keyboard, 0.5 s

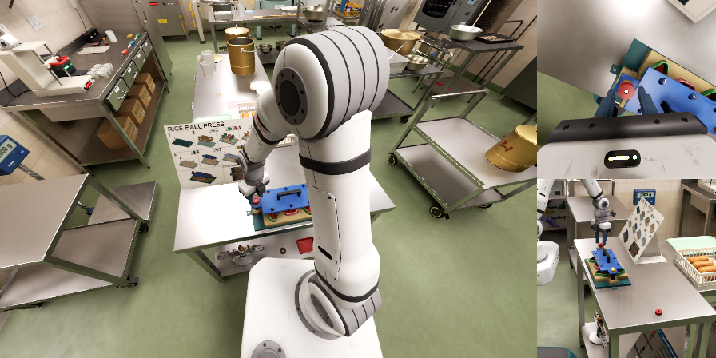R -51 619 396, 0 100 0, 72 0 69, 41. Camera 735, 0 78 62, 100 0 0

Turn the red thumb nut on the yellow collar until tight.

> q52
